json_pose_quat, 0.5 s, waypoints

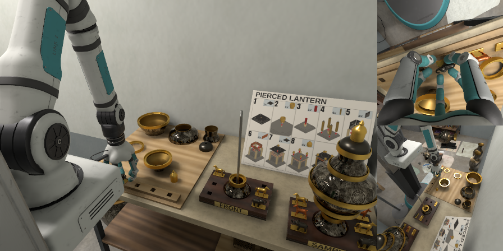R 378 84 47, 0 0 -100, 96 26 0, 38, tips 0 -27 147, 25 -8 147, 16 22 146, -16 22 146, -26 -8 147. Base. Camera -187 -435 641, 80 36 -48, 38 -92 -5
{"arm": {"position": [0.378, 0.084, 0.047], "rotation": [0.000, -0.607, -0.795, 0.002], "gripper": 0.038, "thumb": [0.000, -0.027, 0.147], "index": [0.025, -0.008, 0.147], "middle": [0.016, 0.022, 0.146], "ring": [-0.016, 0.022, 0.146], "little": [-0.026, -0.008, 0.147]}, "base": [0.000, 0.000, 0.000]}

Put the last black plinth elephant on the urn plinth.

{"arm": {"position": [0.378, 0.084, 0.046], "gripper": 0.021, "thumb": [0.000, -0.020, 0.147], "index": [0.019, -0.006, 0.147], "middle": [0.010, 0.014, 0.147], "ring": [-0.010, 0.014, 0.146], "little": [-0.018, -0.006, 0.147]}}
